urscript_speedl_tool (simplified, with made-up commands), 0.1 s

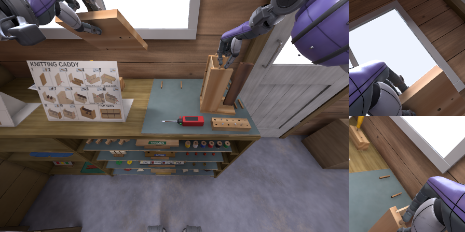R 189 202 444, -1 100 3, -49 -3 87, 5, tips 16 32 124, 16 60 124, 7 43 74, -10 40 66. L -198 68 373, 21 64 74, -18 77 -62, 12, tips 14 -33 125, 23 -61 125, 3 -60 125, -11 -43 56. Base. Head 1 49. Camera 502, 0 75 66, 100 0 0

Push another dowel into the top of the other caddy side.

right: speedl(in_tool([-0.001, -0.001, 0.010, 0.00, 0.04, 0.00]), a=5)
right: rq_move(238)
right: set_thumb([0.000, 0.000, 0.000])
right: set_index([-0.002, 0.009, 0.003])
right: set_middle([0.000, 0.000, 0.000])
right: set_ring([0.000, 0.000, 0.000])
left: speedl(in_tool([0.000, 0.000, 0.000, 0.00, 0.00, 0.00]), a=5)
left: rq_move(255)
left: set_thumb([0.000, 0.000, 0.000])
left: set_index([0.000, 0.000, 0.000])
left: set_middle([0.000, 0.000, 0.000])
left: set_ring([0.000, 0.000, 0.000])
set_base([0.000, 0.000, 0.00])
set_head([0.00, 0.00])
